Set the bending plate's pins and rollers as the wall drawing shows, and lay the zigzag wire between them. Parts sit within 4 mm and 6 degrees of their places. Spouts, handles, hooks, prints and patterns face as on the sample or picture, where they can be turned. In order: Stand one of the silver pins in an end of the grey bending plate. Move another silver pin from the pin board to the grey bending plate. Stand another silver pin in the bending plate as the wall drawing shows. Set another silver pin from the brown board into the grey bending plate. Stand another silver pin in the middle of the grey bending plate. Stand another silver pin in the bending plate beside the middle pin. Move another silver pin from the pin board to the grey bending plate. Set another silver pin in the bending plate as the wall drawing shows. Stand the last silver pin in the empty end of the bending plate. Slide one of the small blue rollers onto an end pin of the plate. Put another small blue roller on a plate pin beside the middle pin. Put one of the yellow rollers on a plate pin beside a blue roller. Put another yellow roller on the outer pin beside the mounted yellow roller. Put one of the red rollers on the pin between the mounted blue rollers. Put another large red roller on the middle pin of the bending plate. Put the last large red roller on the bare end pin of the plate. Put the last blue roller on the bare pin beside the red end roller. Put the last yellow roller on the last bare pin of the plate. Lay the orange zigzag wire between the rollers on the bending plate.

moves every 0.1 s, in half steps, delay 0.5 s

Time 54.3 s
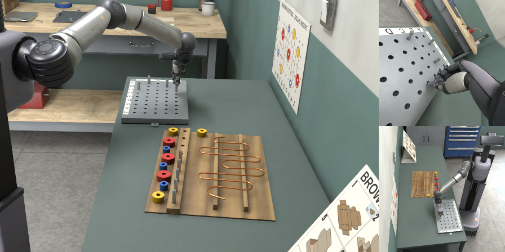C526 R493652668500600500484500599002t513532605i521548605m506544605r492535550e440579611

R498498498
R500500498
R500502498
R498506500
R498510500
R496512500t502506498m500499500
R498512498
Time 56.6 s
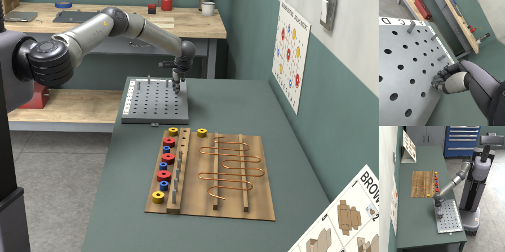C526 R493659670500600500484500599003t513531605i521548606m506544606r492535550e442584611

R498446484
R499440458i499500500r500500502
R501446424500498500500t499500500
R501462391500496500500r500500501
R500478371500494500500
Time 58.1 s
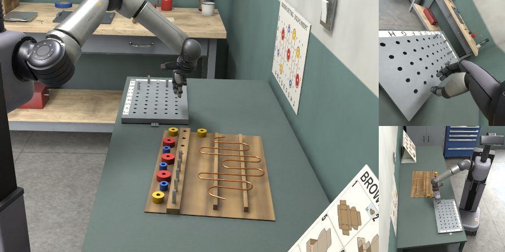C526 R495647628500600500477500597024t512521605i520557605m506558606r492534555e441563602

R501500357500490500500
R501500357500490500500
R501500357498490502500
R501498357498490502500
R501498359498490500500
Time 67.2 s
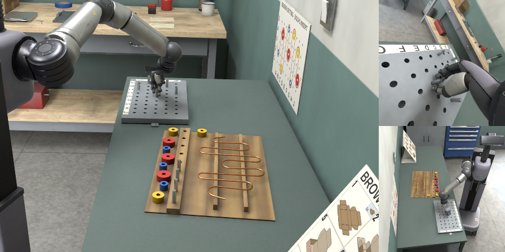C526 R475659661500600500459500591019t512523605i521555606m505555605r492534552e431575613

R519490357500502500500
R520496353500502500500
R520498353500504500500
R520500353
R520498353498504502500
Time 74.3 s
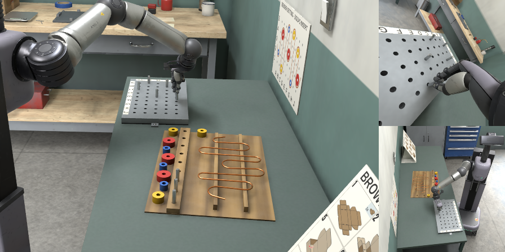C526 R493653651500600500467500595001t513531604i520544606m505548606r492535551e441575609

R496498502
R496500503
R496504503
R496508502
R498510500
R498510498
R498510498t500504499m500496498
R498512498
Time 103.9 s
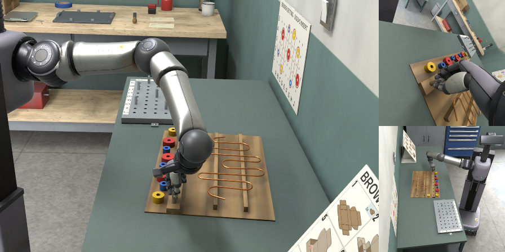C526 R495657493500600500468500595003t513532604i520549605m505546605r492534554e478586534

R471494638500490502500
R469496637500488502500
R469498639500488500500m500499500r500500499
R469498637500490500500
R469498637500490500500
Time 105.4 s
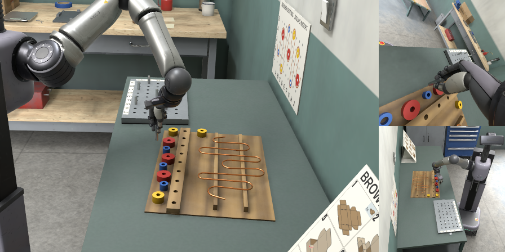C526 R480648564500600500453500588003t512532605i520548605m505546605r492535550e457558584

R470500635500490500500
R472500632500490500500
R473502620
R475506606502494500500
R479514586
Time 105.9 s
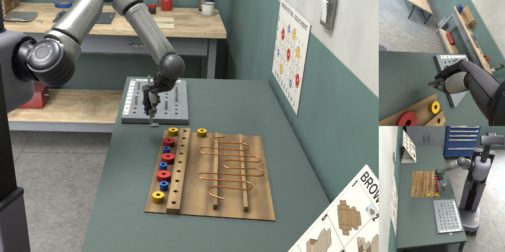C526 R474648592500600500446500584003t512532605i520548605m505546605r492535550e441555597

R484520567
R489522543
R493522523
hold
R498506504
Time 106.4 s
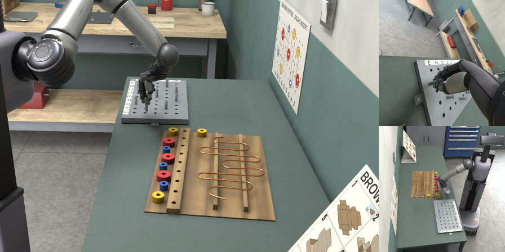C526 R468649616500600499441500581003t512532605i520548605m505546605r492535550e430557604

hold
hold
hold
R498500500
R498502500
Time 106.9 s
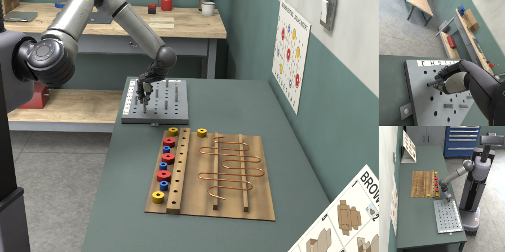C526 R467654624500600500441500580003t512532605i520548605m505546605r492535550e428561607

R498504500
R498508500
R498510500
R498512500
R498514500
R498514500
R498514500
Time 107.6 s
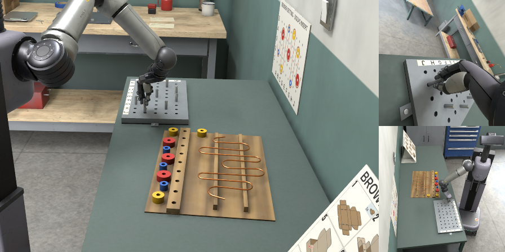C526 R467654624500600500441500580003t512532605i520548605m505546605r492535550e429561607

R498512500
R498510500
hold
Ri499495498
hold
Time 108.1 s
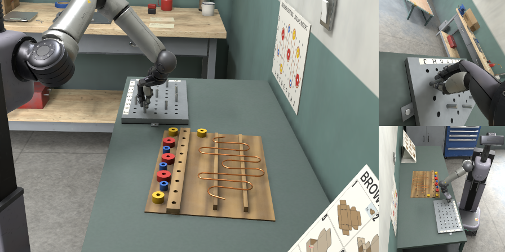C526 R467657624500600500441500581003t512532605i520548605m505546605r492535550e430563608

hold
Rt501503500i500498500
R496500500t501500500i500501500m500501500
Rt500499500i500502500m500502500
Rt500497500i500503500m500503500
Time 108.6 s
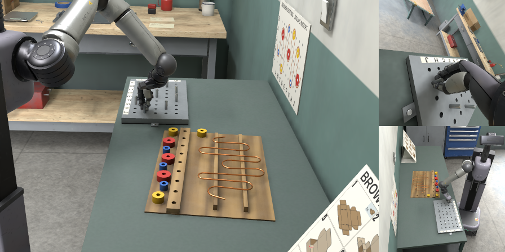C526 R467659624500600500441500580003t512532605i520548605m505546605r492535550e431564608

R498498500t500496500i500504500m500504500
R498492500t500492499i500508500m500509500r500500501
R498478500t501486499i500514500m500515500r500499503
R498460500i500511500r500499504
R502446484m500508500
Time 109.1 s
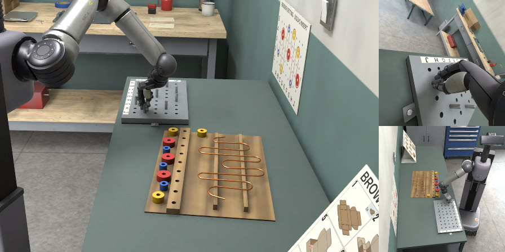C526 R467659624500600500441500581005t512530605i520549605m505547605r492535550e431564608

R507440459r500500502
R513448423
R519464392
R524480370500502500500
R527490360
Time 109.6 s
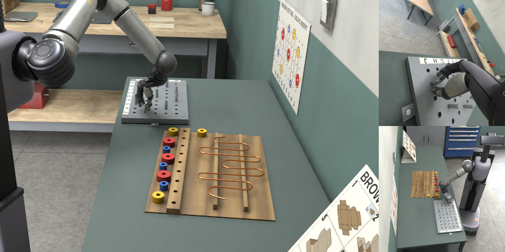C526 R467657624500600500441500581031t513518604i520562605m505561605r492534553e430563608

R527496358
R527498356500502500500
R527500356
R527498356498502500500
R525498356498502500500
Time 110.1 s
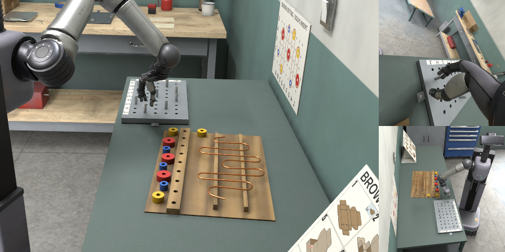C526 R470648609500600500441500581036t513515604i520564605m505564605r492534555e432556602

R527498356
R527502358498502500500
R527504358498502500500
R524514368
R520528384498502500500
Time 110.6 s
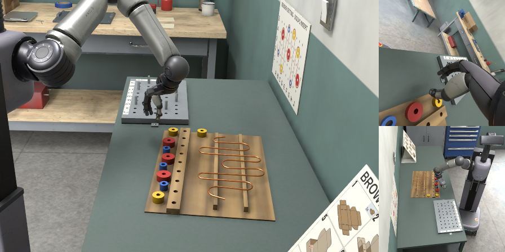C526 R477647580500600501442499581037t513515604i520564605m505564605r492534555e447556593

R515542409
R510552437
R506552465
R502542484
R501528494
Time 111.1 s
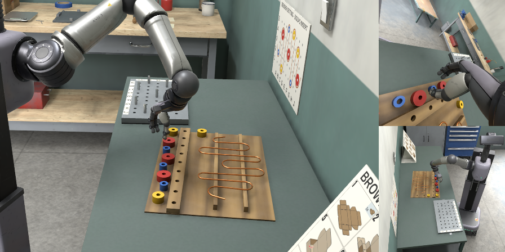C526 R483648551500600500443500582037t513515604i520564605m505564605r492534555e462560579

hold
R498506500500500498500
hold
hold
hold
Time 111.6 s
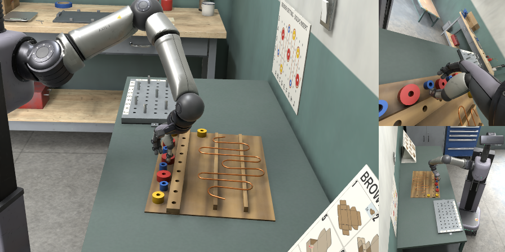C526 R486658538500600500444500583037t513515604i520564605m505564605r492534555e471568569

R498514502t500504500i500496500m500496500
R498528502t500505500i500495500m500495500
R500532502i500495500
R500526502t500504500i500495500m500495500
Ri500495500m500495500
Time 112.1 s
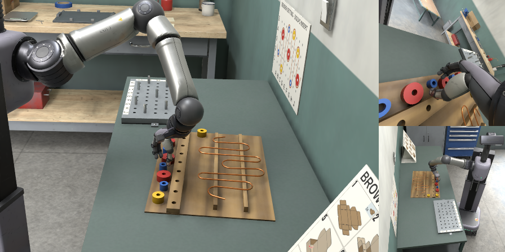C526 R486660537500600500444500583037t513515604i520564605m505564605r492534555e472569568

R498506502t500503500i500495500m500495500
Rt500503500i500495500m500495500
Rt500503500i500495500m500495500
Rt500503500i500494500m500495500
Rt500499500i500499500m500495500
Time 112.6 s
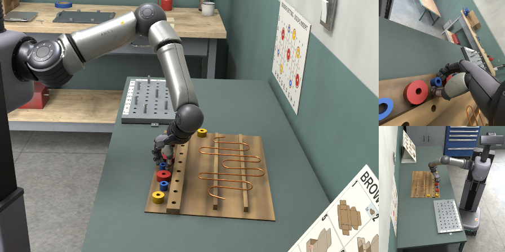C526 R486665538500600500444500583025t513520604i520557605m505558605r492534555e473571567

Rt500502499i500498499m500499499
Rt500507499i499497499m500499499r500500499
R498496500t501512497i499495498m500498498r500500497
R498490500t501509498i499496499
R498476502t501509498i499495498m500496498
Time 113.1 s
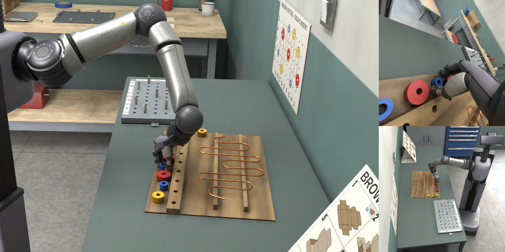C526 R486665538500600500444500583016t513522604i520551606m505551606r492534555e474572566

R498460504m500496499r500500498
R497438512i499494498r500500498
R495422524r500500498
R491420557500502500500t501509498r500500498
R487428591500504500500t501510498r500500498
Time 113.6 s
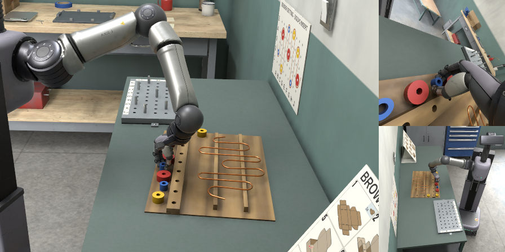C526 R486665537500600500444500583015t513523604i520551606m505550605r492534552e474572566

R483450621500506502500m499496498r500501498e433454574
R481472637500506502500t501511497i499493498m499495498
R481488643500506500500t501512497
R480496645502508500500r500501499
R478498644502508500500
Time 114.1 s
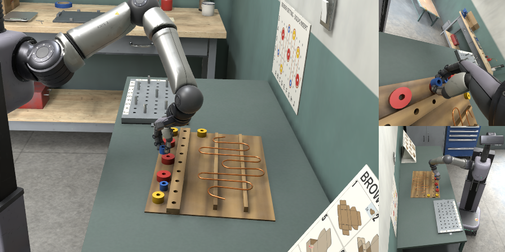C526 R486652543501600500444500583015t513523604i520551605m506550605r492534550e469565573

R478498644502508500500
R478498646500508500500
R478498646500508500500
R478498646500508500500
R480498645502508500500
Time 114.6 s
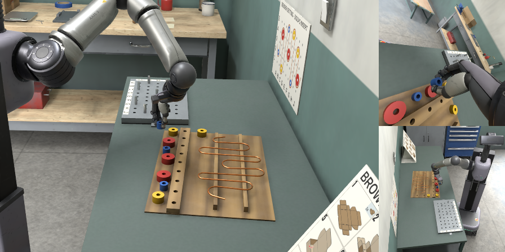C526 R482647571500600500448500586014t513524604i521551605m505550605r492535548e454558588

R480498645502508500500
R480498645502508500500
R480498645500508500500
R480498647500508498500
R478498646502508498500
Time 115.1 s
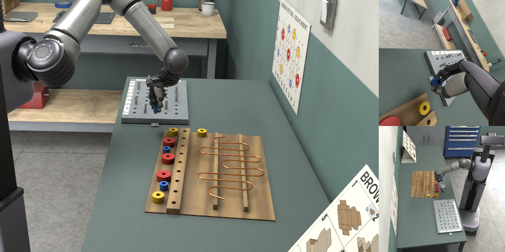C526 R478647600500600499453501588014t513524604i521551605m505550605r492535547e439557600

R478498646502508498500
R478498644502508500500
R480498645502508500500
R480498645502506500500
R480498645502508500500
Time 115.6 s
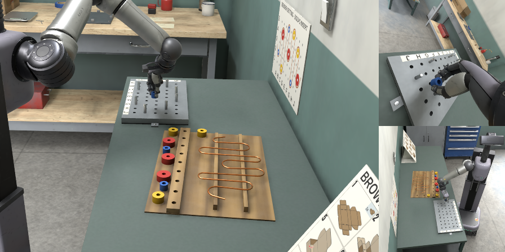C526 R474647630500600499458501591014t513524604i521551605m505550605r492535547e427560607

R481498643
R481498641500508498500
R484500631
R486504617
R488510595502504498500
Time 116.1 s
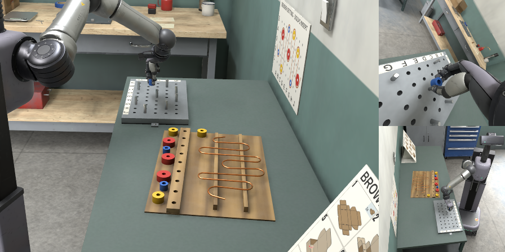C526 R470647660500600499463500593014t513524604i521551605m505550605r492535547e422567612

R491516573
R496518548
R497518528
R499514512
hold
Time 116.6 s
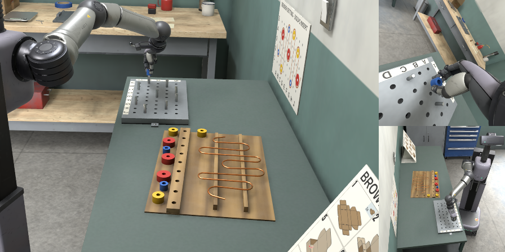C526 R466648687500600499466501594014t513524604i521551605m505550605r492535547e426580616

hold
hold
hold
R498498500
R498498502
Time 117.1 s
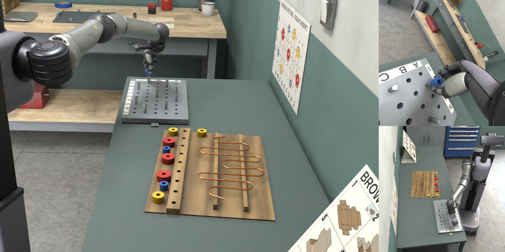C526 R465651696500600500468500595014t513524604i521551605m505550605r492535547e432591617

R498500504
R498506502
R498510500
R498512500
R496512500
R496512500
R496512498t502512497i498492498r499501500
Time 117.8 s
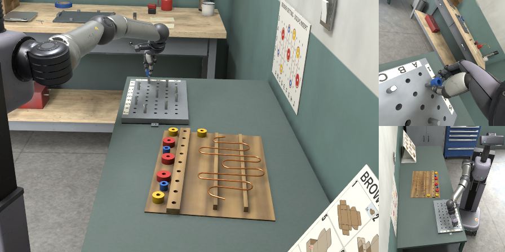C526 R465652697500600500468500595014t513524604i521551605m505550605r492535547e432592617

R498512498
R498512498
R498512500
R498512500
R498514500
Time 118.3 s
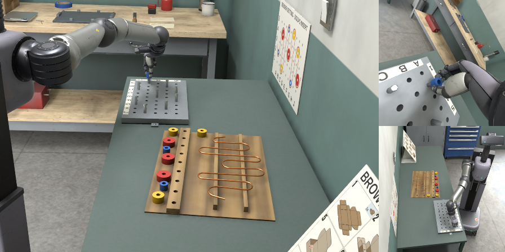C526 R465655697500600500468500595014t513524604i521551606m505550605r492535547e433594617

R498514498
R498514498
R498510498
hold
hold
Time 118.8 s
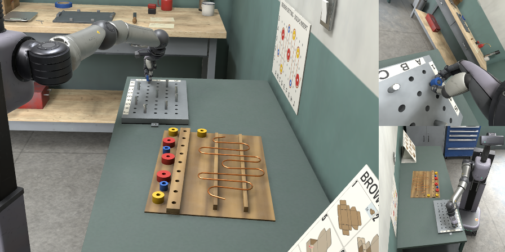C526 R465658697500600500468500595014t513523604i520551606m505550605r491536547e433596617

hold
hold
Rt501506499i499496499m500498500
R498500500t500499500i500499500m500499500
Rt500499500i500501500m500501500
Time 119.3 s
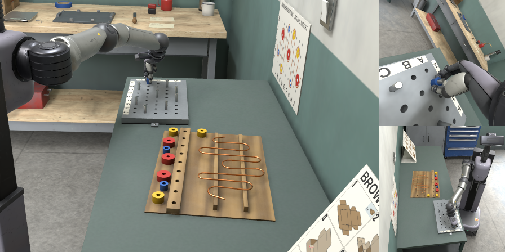C526 R465660697500600500467500595014t513523604i520551606m505550605r491536547e434598616

Rt500498500i500503500m500503500
R498496498t500497500i500504500m500505500
R496492498t500493500i500511500m500510500r500499502
R496474498t500492500i500511499m500511500r500498505
R496452498t500496500r501498506
R500436482r501499505
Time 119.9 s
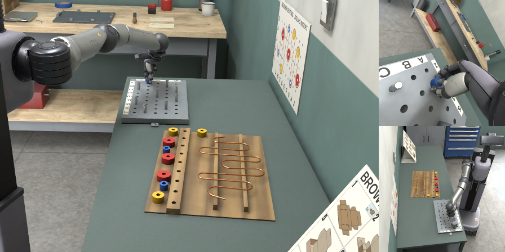C526 R465661697500600500468500595017t513521605i520552606m505550605r491536547e434599616

R506432452500498500500i500501500r500499503
R510442417r500500502
R514460385500496500500m501501500
R514478365500494500500r500500501
R518492355498492500500
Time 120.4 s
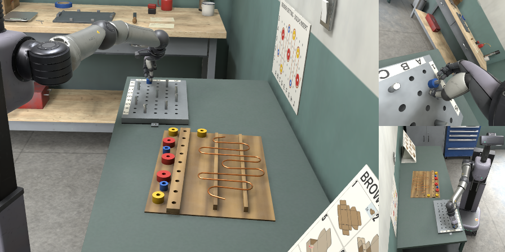C526 R465656697500600500467500595036t513514605i520564605m505563606r492534552e433596617

R518498353498490500500
R520500353498490500500
R520498353498490500500
R520498353500492502500
R520498353500492502500
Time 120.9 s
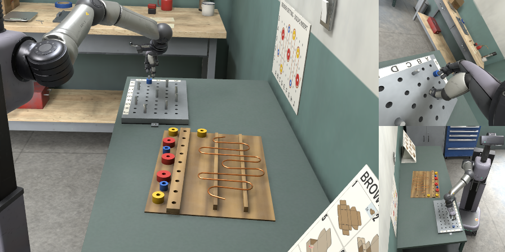C526 R468647678500600501465499594037t513515605i520564605m506564606r492534555e425578616

R520500353500492500500
R520500353498490500500
R520498355498490500500
R520498355498490500500
R520498355498492500500
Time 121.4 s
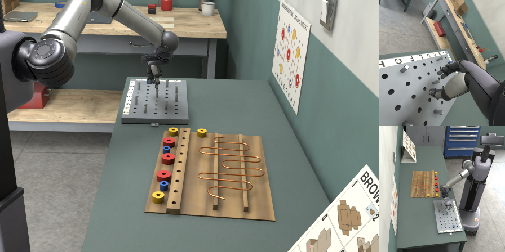C526 R473647648500600501460500591037t513515605i520564605m506564606r492534555e424566611

R520500355498492500500
R520498355500492502500
R518498355500490502500
R518498355500490500500
R517502357498490500500
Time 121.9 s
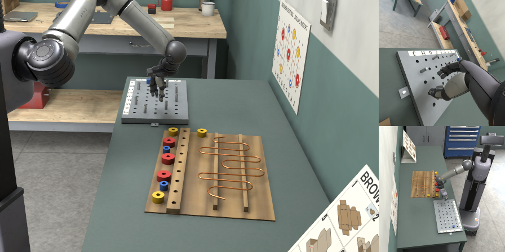C526 R478647619501600500454500589037t513515605i520564605m506564606r492534555e432560605

R519504359498492500500
R518514369498492500500
R516528385
R511542409500496500500
R508552436
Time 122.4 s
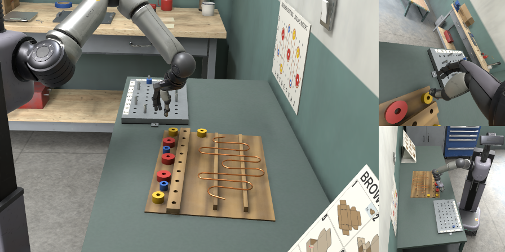C526 R483647589500600501448499586037t513515605i520564605m506564606r492534555e444559597

R502550464
R500542484
R499528494
hold
hold
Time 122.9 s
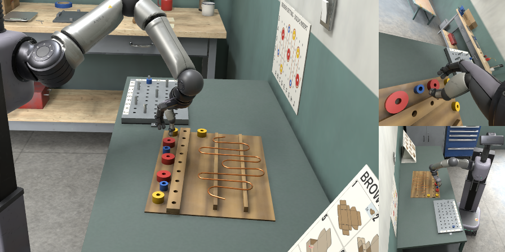C526 R487652565500600501445500583037t513515605i520564605m506564606r492534555e459563587

hold
hold
hold
R498516502t500505500i500495500m500494500
R498530502
